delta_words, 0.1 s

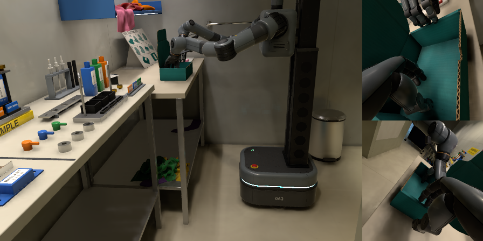R -1 303 2048, -4 99 -13, -23 -14 -96, 42, tips 17 17 124, 26 76 125, 6 74 124, -15 76 121. L -61 368 1872, 0 100 -2, 47 -2 -88, 42, tips 16 -18 124, 26 -77 125, 6 -76 125, -15 -76 121. Base. Camera 1187, -2 33 94, 100 5 0

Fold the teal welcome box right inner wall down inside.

R left 2 down 6 away 4 tipaway 1 cw 1 tipright 2 open 18t500493500i501507500m500517505r499508500 L left 1 down 13 tipnear 1 tipright 1 open 2t500500500i500497501m500500500r500499500 B500500500
